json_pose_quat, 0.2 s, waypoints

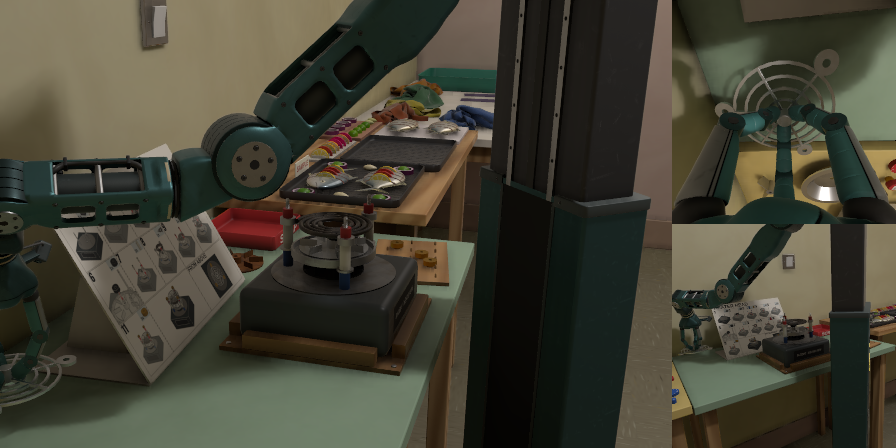R 618 -98 65, 0 -1 -100, -33 94 -1, 12, tips 0 -14 153, 13 8 153, -12 7 153. Base. Camera 591 834 517, -39 -87 -30, -92 40 1
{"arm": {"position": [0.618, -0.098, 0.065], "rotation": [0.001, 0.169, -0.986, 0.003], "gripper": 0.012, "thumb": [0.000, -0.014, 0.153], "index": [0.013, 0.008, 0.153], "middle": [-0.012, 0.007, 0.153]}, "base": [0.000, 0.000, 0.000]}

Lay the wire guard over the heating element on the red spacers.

{"arm": {"position": [0.617, -0.097, 0.121], "rotation": [0.002, 0.169, -0.986, 0.002], "gripper": 0.000, "thumb": [0.000, -0.002, 0.147], "index": [-0.001, -0.001, 0.144], "middle": [0.002, -0.002, 0.144]}}
